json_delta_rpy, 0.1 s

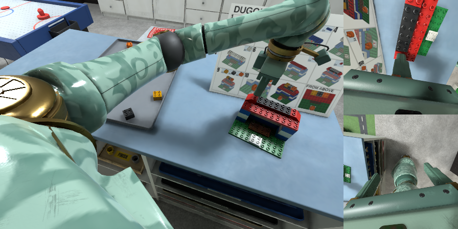R 339 -323 296, 0 0 -100, -63 -78 0, 110. L 624 159 111, 0 0 -100, -96 -28 0, 0. Base. Head 50 51. Camera 191 58 444, 41 48 -78, 76 -65 0

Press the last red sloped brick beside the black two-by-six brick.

{"left": {"position": {"x": 0.0, "y": 0.0, "z": -2.9}}}
